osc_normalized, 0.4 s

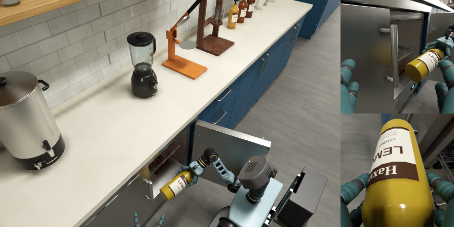R 433 29 592, 31 76 -58, 94 -16 29, 72, tips 18 -43 131, 19 46 131, -19 44 131, -19 -41 131. L 400 359 698, 59 -80 -7, -81 -59 -3, 112, tips 19 66 131, 19 -66 131, -19 -66 131, -19 66 131. Camera 3 690 1871, 46 -57 -69, -77 -63 0

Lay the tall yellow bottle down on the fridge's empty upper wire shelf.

[-0.001, 0.001, -0.011, 0.000, 0.000, 0.000, -0.02, 0.000, 0.000, 0.000, -0.006, 0.000, 0.000, -0.006, 0.000, 0.000, 0.000, 0.000, 0.000, 0.001, -0.002, -0.007, 0.000, 0.000, 0.000, -1.00, 0.000, 0.000, 0.000, 0.000, 0.000, 0.000, 0.000, 0.000, 0.000, 0.000, 0.000, 0.000]
